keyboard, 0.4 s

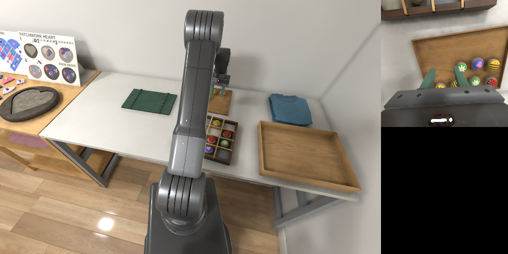R 153 616 758, 0 100 -1, -95 0 32, 46. Base. Camera 1512, 0 77 64, 100 0 0

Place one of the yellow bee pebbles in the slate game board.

> a3 f14 w76
